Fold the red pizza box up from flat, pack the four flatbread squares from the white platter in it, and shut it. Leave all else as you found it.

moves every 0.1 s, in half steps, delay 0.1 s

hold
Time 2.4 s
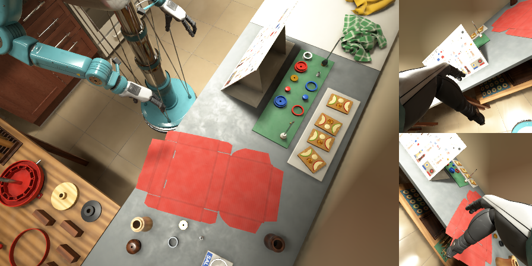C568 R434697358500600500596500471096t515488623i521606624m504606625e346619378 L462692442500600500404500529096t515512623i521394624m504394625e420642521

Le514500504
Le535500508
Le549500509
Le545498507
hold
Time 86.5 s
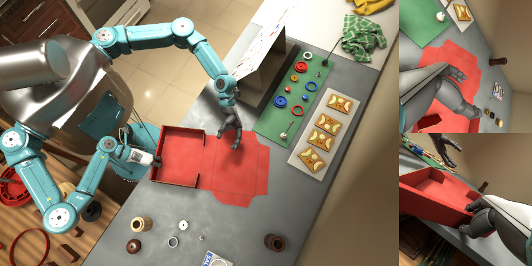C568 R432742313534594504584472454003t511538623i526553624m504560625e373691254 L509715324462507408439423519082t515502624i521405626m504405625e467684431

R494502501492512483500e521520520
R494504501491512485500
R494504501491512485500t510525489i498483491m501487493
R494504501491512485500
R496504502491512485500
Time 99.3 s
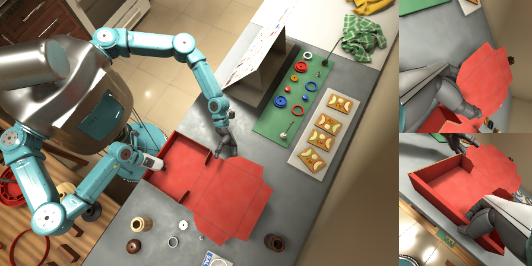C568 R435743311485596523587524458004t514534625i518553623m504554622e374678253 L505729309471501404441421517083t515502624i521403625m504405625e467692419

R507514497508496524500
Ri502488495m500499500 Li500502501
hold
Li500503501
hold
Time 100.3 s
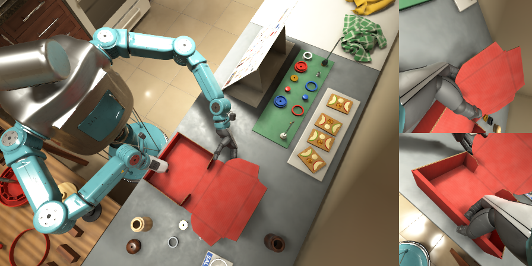C568 R436743310478594526586532459005t516534625i519554623m504555623e376678254 L504727306464501407440423522082t515502624i521405625m504405625e467694417

Rt501526490 L504450500495514485500
L493448507493518481500
L470452521489520476500
L454462535486520470500
L452470538486518465500i501501500e495502561
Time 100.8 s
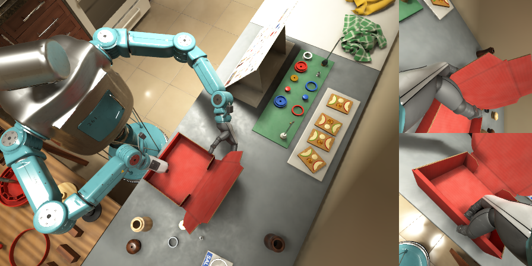C568 R436743310478594526586532459005t516535624i520554623m504555623e376678254 L499715311450502413432438538081t515502624i521406626m504405625e467693424

L453478537489516465500
L452484536489514465500
L449490536490510463500i500499500
L445494539490508463500
L445502539490506463500
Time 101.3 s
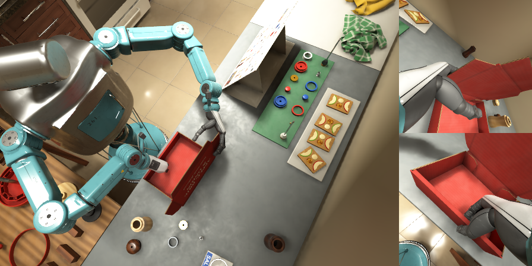C568 R435743310477594526586532459005t516535624i520554623m504555623e376678254 L485711321443512418420467551082t515502624i522406626m504403625e464694439

L448512538491504461500i499499500m500502500
L451520533492502464500m500503500
L456526529495502471500
Ri500488496 L465526523497502479500m500506501
L473522516500502486500m500507501
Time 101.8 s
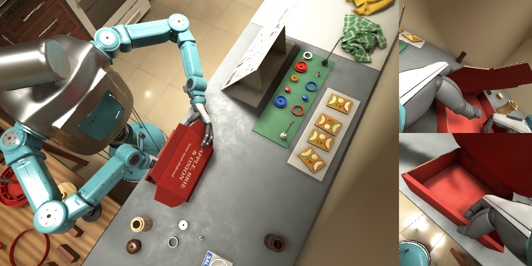C568 R435743311477594526586532460005t515535624i520553623m504555623e376678254 L473716330448523418415496553084t515502624i521405626m504401625e458696451

L482516510501502491500m500508501
L488512504500502496500m499508501
L500506500m499508500
L511498493501500506500
Rt502527489i500489495 L525490483501500513500
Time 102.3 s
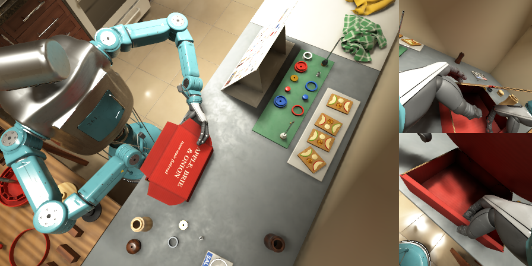C568 R435743311477594526586532460005t515534624i520553623m504555623e376678254 L472717331448525418416499553081t515502624i521405626m504406625e457697452

L538482474501500517500
R496510500498500499500 L553472465502500523500m500502500
R494508501496500488500 L568466455504498528500e527488442
R491504504492498479500 L578476447506496532500m500499500
R488502504492498476500t502528488i499489496e488500493 L583500443509492531500
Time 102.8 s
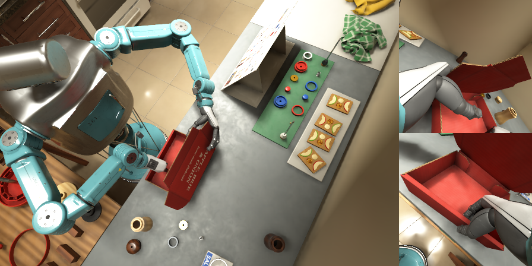C568 R435743311487596523588522459004t515536624i521554623m504556624e374679253 L486710321444516418417480553080t515502624i521405626m504409625e463697439

R490500505490498475500 L576526446511488528500m500497500
R490498505490500475500 L564546455513484520500m500496500
R492498505492500479500t502525489i499486494m501496498 L555548469513484513500
R496498502 L551542483515484507500
L547528511518486502500
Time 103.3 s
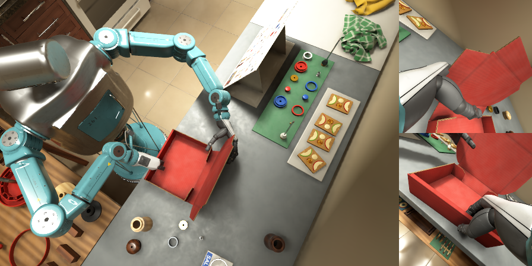C568 R433742311505599516591502458004t516538624i521556624m505557624e372680251 L503719311451516414417460540082t515502624i521405626m504405625e466697423

L541510544520488494500
L538494564521492485500e507448542
L534484562522496476500
L527474543519498467500
L512462519515502462500
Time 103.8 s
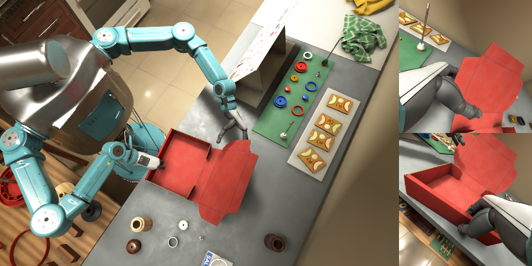C568 R434742311505599516591502458004t515538624i521556624m505557624e372680251 L513718324462538416409469527082t515502624i521405626m504405625e467685430

L501452506508506460500
L501452503507508462500
L501456506507506462500
L500456507507506462500
L500456507507506462500
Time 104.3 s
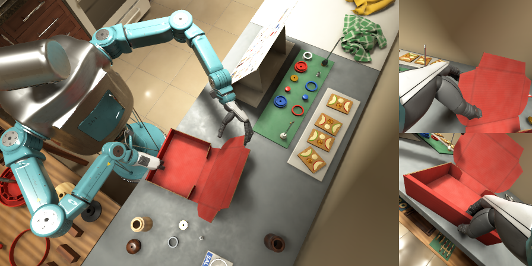C568 R434742311505599516591502458004t515538624i521556624m505557624e372680251 L514707326474556421405500531082t515502624i521405626m504405625e467676434

L500458507507506462500
L501458506507508462500
L501458506507508462500
L502458508507506462500e495478511
L500458507507506462500e495480511
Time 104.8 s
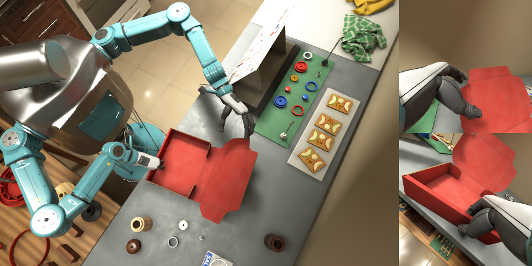C568 R434742311505599516591502458004t515538624i521556624m505558624e372680251 L515696328491567427412530538082t515502624i521405626m504405625e466670438

L500466504505506470500
L499486502502502485500
hold
hold
L500500500
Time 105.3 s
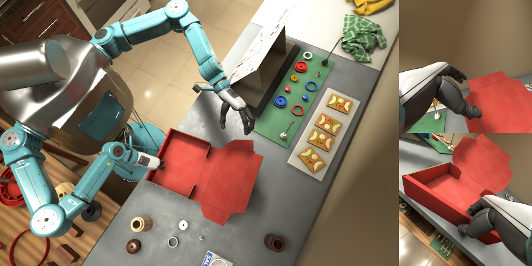C568 R434742311505599516591502458004t515538624i521556624m505558624e372680251 L515692328500570428418541540082t515502624i521405626m504405625e465669439

L500500496503500499500t500497500i500501500m500503500
L500498467510494492500t500494500i500507500m500505500
Rt504524489m500494497 L499496433517486485500i500510500
L496492412518478478500t500495500i500503500m500505500
L495488407519476477500t500495500i500503500m500505500
L503496405520478479500t500499500i500499500m500501500e503486379
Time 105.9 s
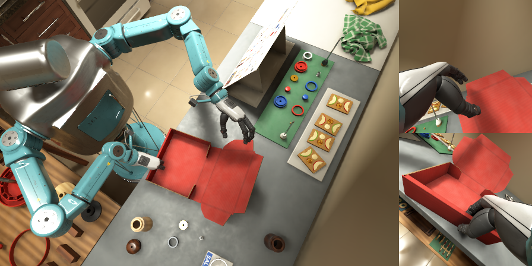C568 R434742311505599516591502458004t515538624i521556624m505558624e372680251 L515691315515577438419546537069t515495624i521412626m504411625e468670421

L521506407521480485500t500493500i500505500m500501500e491482376
L550526435516490501500t500498500i500501500m500502500
L573542466510498518500t500494500i500502500
L573548485506502520500t500501500
L553548486503502514500
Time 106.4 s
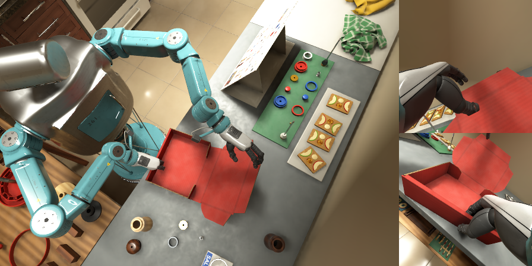C568 R434742311505599516591502458004t515538624i521556624m505558624e372680251 L526697298520585452415540535061t515490624i521415626m504414625e465669395

L521548492
L496546502498498499500
L481530512493498484500
L474516515488500471500
L475508510485502464500
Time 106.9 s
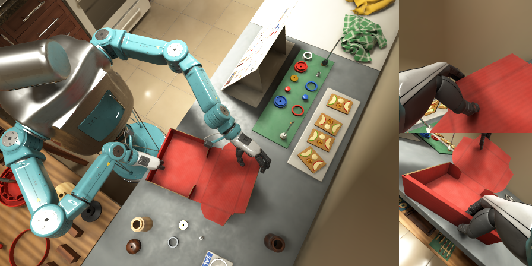C568 R434742311505599516591502458004t515538624i521556624m505558624e372680251 L528707298523584450417544534063t515491624i521414626m504414625e467676398

L479510508485500464500e507550538
L479514508485500464500
L473516509486500463500i500505500
L469522511486500463500i501506500
L469528511485500464500i501507500
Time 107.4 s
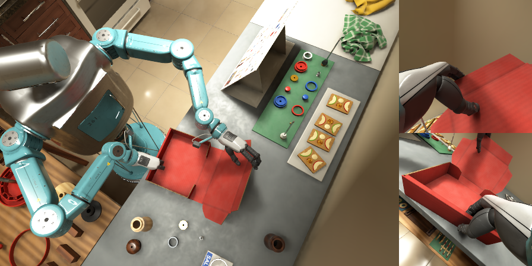C568 R433742311505599516591502458004t515538624i521556624m505557624e372680251 L523708300547565440436572527064t516491624i521411625m504414625e467690407

L472530511490502475500t499501500i501507500
L473534509494502487500i500510500
L476534508497500493500i500512500
L479530508i499511500e495516508
L488520504501500498500i500509500
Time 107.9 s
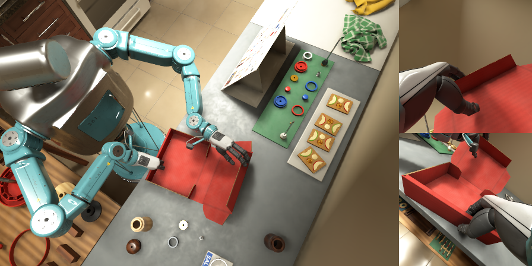C568 R433742311505599516591502458004t515538624i521556624m505557624e372680251 L517713303557552436448583521063t515492624i522413625m504414625e465700410

L494512501i499509500
Lm501502500
hold
Lm501502500
Li500507500
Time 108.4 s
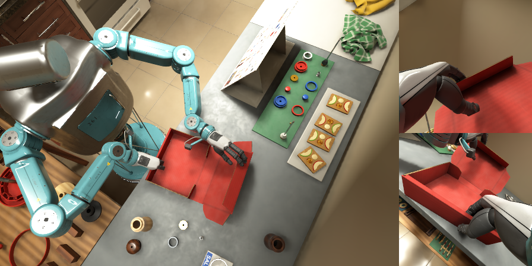C568 R433742311505599516591502458004t515538624i521556624m505557624e372680251 L515715303557551436449583521062t515492624i521416625m504414625e465700411

L509502496502500504500t500504500i500502501m500498500
L531488489507500511500t500510500i500495502m500490500
L551470480509500520500t500515500i500487501m500483499
R500500500 L557454477511500524500t500517499i501482498m500482500
L552442478512500526500t500514497i501480495m500486498e511418464
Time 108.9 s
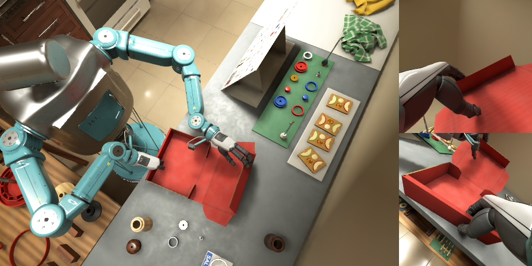C568 R433742311505599516591502458004t515538624i521556624m505557624e372680251 L522711300551559438441577524085t515504625i521406627m505402625e466693406

Rt505524489i499486494 L535428486512500526500i500488497m500493499e509404475
L504418498510500525500i500496499e506406494
R500500500500504500500 L465420514509500523500e504414519
R500500500500506500500 L440436535512498519500
R499500502500506500500 L433470562519496519500
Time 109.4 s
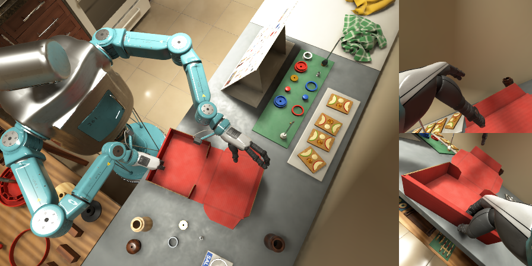C568 R434742311505599516590502457004t516538624i521556624m505558624e372680252 L523693300537574444426560531096t515515622i521392623m504392624e468670407

R500502500500506500500 L435498577527496521500
R500500500500506500500 L439510582528494523500e497460557
R500500500500508500500 L439510582529494521500e494462555
R500500500500508500500 L439510582529494521500e491464551
R500500500500506500500 L440510580529494521500e491468544
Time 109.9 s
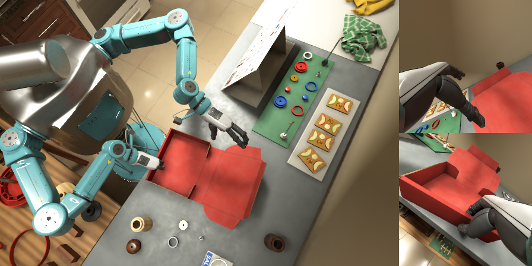C568 R433742311507599516587502452004t515538624i521556624m505558624e374681252 L505692321524590464416538538096t515515622i521392623m504392624e467660422

R500500500499506502500 L440510580529494521500e488476542
R498500499499506502500 L440510580527494521500e489480540
R500500500500508500500 L441510579527494521500e488480537
R500500500i499487495m499492497 L443510575528494520500
R500502500500504500500 L447508569526496519500
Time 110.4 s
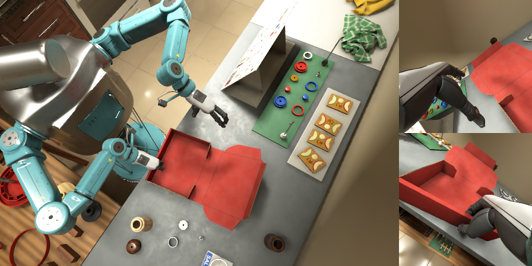C568 R433742311507599515585502447004t515538623i521556624m505559625e375681253 L489695343508599488409512540096t515515622i521392623m504392624e464655433

L459506554519496514500
L479504529511496509500
hold
L501500498502500501500
hold
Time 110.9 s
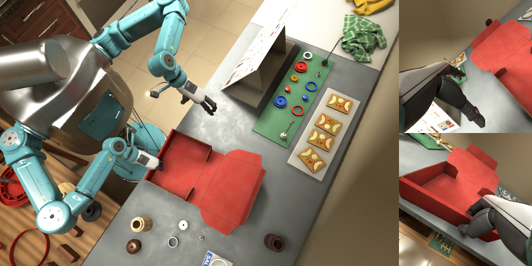C568 R433742311508599515584502446004t514538623i520556625m503558625e375681253 L481696353500600500408500538096t515515622i521392623m504392624e463654436

hold
hold
R500500500502500501500
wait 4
R500500500500502500500
R500500500500506500500
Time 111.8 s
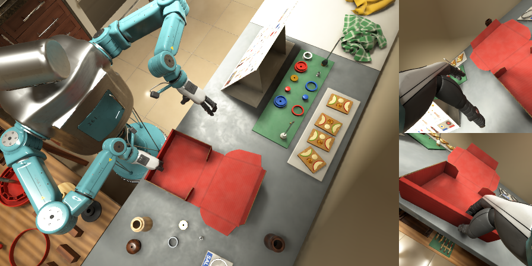C568 R433742311507598516584502446004t515538623i520556625m503558625e375681253 L481696352500600500408500538096t515515622i521392623m504392624e463654435

R500500500500508500500
R500500500499508502500
R500500500499506502500t507524490m501492496
R500500500500506500500
hold
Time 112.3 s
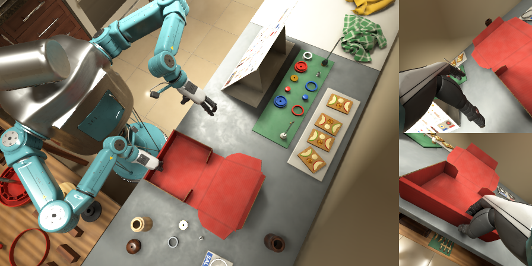C568 R433742311508599515581502441004t515538624i520556625m504558625e376682255 L481696352500600500408500538096t515515622i521392623m504392624e463654435

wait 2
Rt506522490i500488495
Rt503510496i500495498m500497498
Rt500499500i499500500m500501500
Rt500499500i499501500
Rt500499500i500502500m500502500
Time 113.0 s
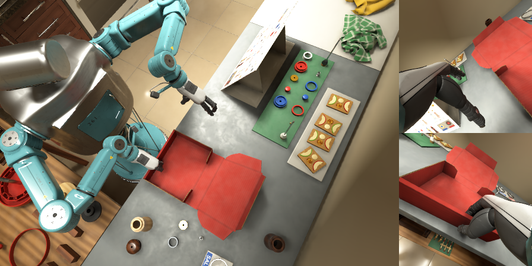C568 R433742311508599515580502440008t514535624i520557625m504560625e376682255 L481696352500600500408500538096t515515622i521392623m504392624e463654435

Rt501499500i500502500m500502500
Rt501497500i500504500m500504500
Rt501489500i500511500m500509500
Rt501484500i501515501m500514501
Rt500482500i501518500m500517500
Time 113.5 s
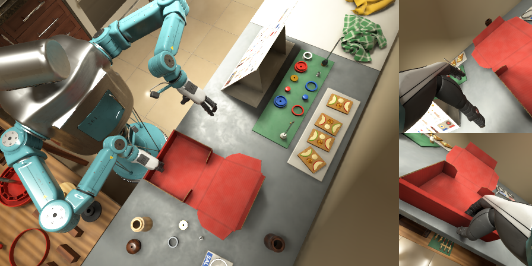C568 R433742311508599515580502440027t515526624i520567625m504569625e376682255 L481696352500600500408500538096t515515622i521392623m504392624e463654435

Rt500482500i501518500m500518500
Rm500511500
Rt500493500
hold
hold
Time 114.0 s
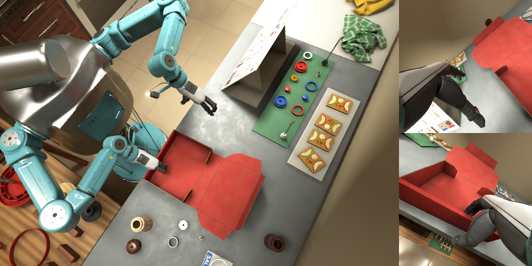C568 R433742311508599515580502440062t515508624i521585625m504585625e376682255 L481696352500600500408500538096t515515622i521392623m504392624e463654435

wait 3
R500498500
R500496500
R500494500
R500494500
R500494500
R500474500
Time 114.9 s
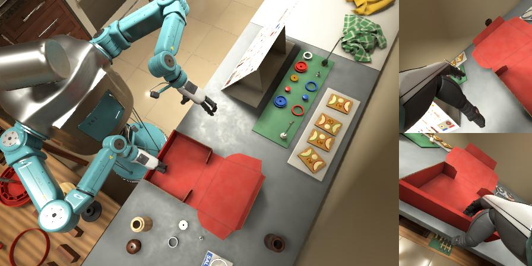C568 R433741311508599515580502440062t515508624i521585625m504585625e376681254 L481696352500600500408500538096t515515622i521392623m504392624e463654435

R503446499e499462497
R504424500e500448500
R505412503e501444503
R492418479499494502500
R474434444495486504500
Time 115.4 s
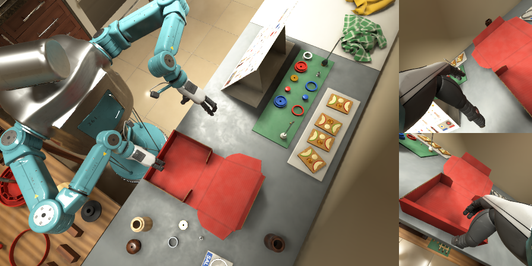C568 R434724311508599515580502441062t515508624i521585625m504585625e374670253 L481697353500600500408500538096t515515622i521392623m504392624e463654435

R462448422492480505500
R457454418491478506500
R458456420491478506500
R460454421491478506500e400484470
R461454419490478505500e406482481
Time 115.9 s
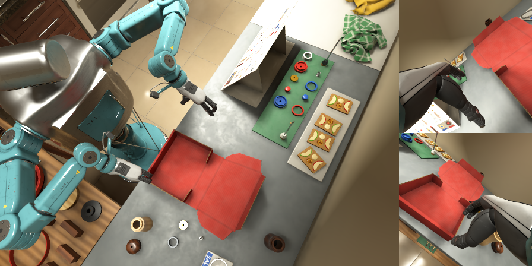C568 R424711291502600509590503456062t515508624i521585625m504585625e349664242 L481696352500600500408500538096t515515622i521392623m504392624e463654435

R460452421490478505500
R461456426491480506500
R466462434492482505500
R478476456495488504500
hold
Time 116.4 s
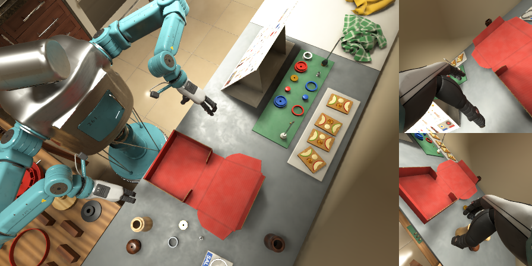C568 R414700272497600501596504472062t515508624i521585625m504585625e330664240 L481696352500600500408500538096t515515622i521392623m504392624e463654435

hold
R502500501
L500500500
hold
hold
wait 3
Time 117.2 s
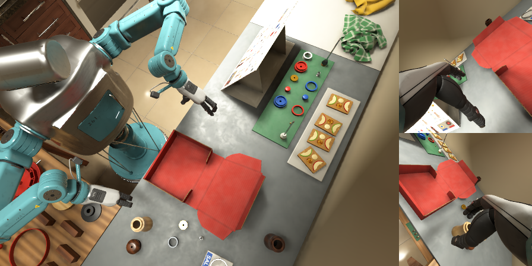C568 R414699271496600501596504473062t515508624i521585625m504585625e330664240 L481696352500600500408500538096t515515622i521392623m504392624e463654435

R500498500 L500498500
R500490500e503504499 L499488502e504508498
R499474502e504502500 L499472502e506512499
R497458501498500499500e506494502 L499460502498500499500e506504494
R497448501e510488504 L497450501e502500489
R500450500e508484505 L500448500e500494488
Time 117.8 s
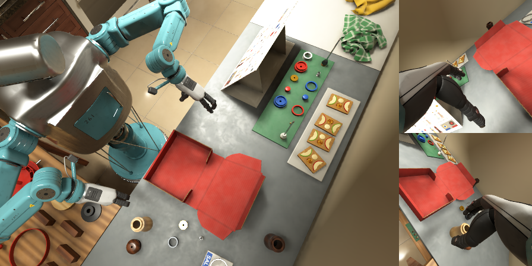C568 R413690271496600500596504473062t515508624i521585625m504585625e331662240 L481688353500600499408500538096t515515622i521392623m504392624e464655434

R500454500e506478506 L500454500e497486489
R500456500e503474507 L500456500e495480492
R500454500e503472507 L500454500e496480491
R501454498e506474506 L501456498e495480490
R501458498e506476506 L503458499e496484488
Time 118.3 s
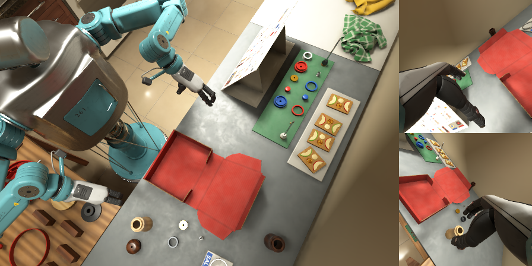C568 R413678271496600500596504473062t515508624i521585625m504585625e333656242 L481675353500600499408500538096t515515622i521392623m504392624e463650432

R503464499e507482507 L501464498e497492486
R502474501e505488508 L501474498e496498488
Re506500506 L503490499502500501500e497508489
Le500512493
R501502498 L500502500
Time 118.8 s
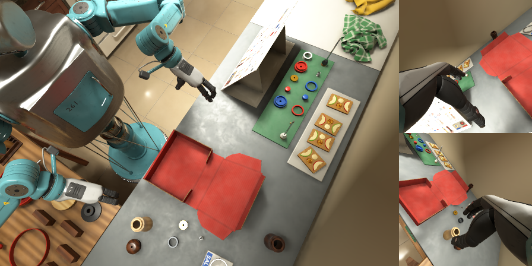C568 R413673271496600500596504473062t515508624i521585625m504585625e334654243 L481670353499600500408499538096t515515622i521392623m504392624e462651429

hold
hold
hold
R500500500502500501500
hold
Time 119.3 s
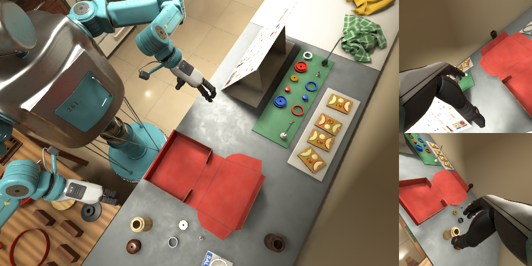C568 R413673271496600500596504473062t515508624i521585625m504585625e334654243 L481670353500600500408500538096t515515622i521392623m504392624e462651429

hold
Le499484509
Le497458517
Le494442525
Le492438521
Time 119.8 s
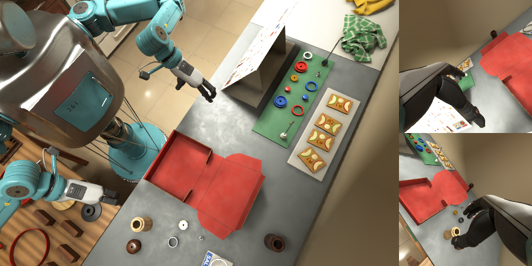C568 R413672271496600501596504473062t515508624i521585625m504585625e334654243 L481670353500600500408500538096t515515622i521392623m504392624e462644432

R500500500e498500499 Le489442517
Re502504501 Le484442514
L500500500e485442512
Le483442508
Le482446505
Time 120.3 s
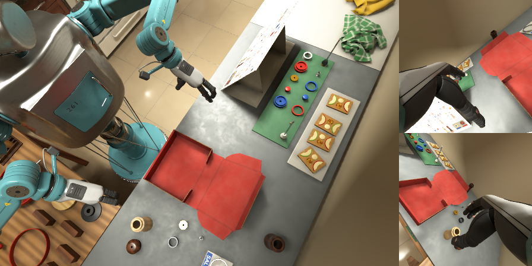C568 R413673271496600501596504473062t515508624i521585625m504585625e335654243 L481670353500600500408500538096t515515622i521392623m504392624e458628436

Le479442503
Le477442500
Le474442496
Le471440494
Le468440487
